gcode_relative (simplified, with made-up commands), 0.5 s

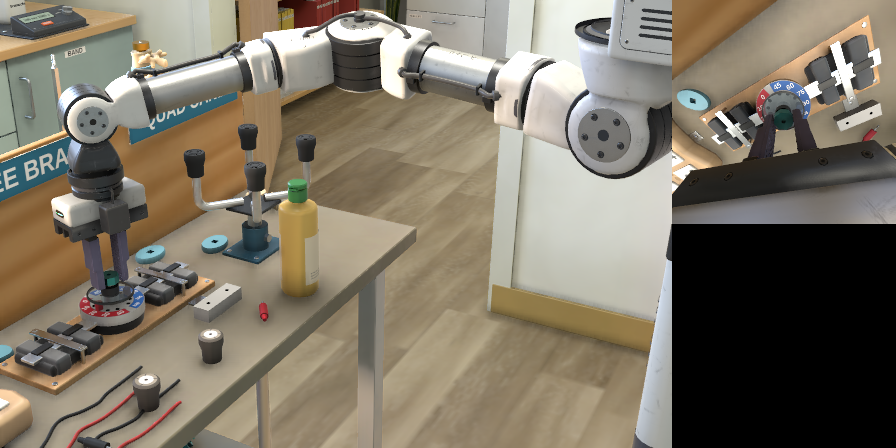R 814 277 79, -1 0 -100, -20 -98 1, 25. Base. Camera -46 991 641, 52 -75 -41, -82 -57 -1

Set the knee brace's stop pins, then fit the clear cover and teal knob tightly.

G91 G1 X0.0 Y-0.6 Z-0.2 A0.0 B-0.8 C-59.7 S0.2
